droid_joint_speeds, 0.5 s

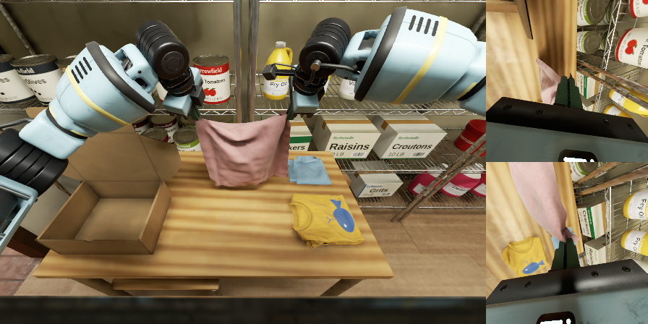R joints 116 30 -96 91 -99 76 -28, 578 -134 1169, 47 4 -88, 88 0 47, 2. L joints 91 26 -60 91 58 -99 128, 579 135 1167, 47 -3 -88, 84 -27 46, 2. Torso joints 510. Base. Head 0 44. Camera 105 0 1439, 72 0 -69, 0 -100 0

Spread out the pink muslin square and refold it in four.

[-0.03, 0.06, -0.12, 0.26, -0.25, -0.02, 0.28, 0.95, -0.13, 0.08, -0.08, 0.26, -0.19, 0.01, 0.17, 0.95, -0.001, 0.000, 0.000, 0.000, 0.00, 0.00]
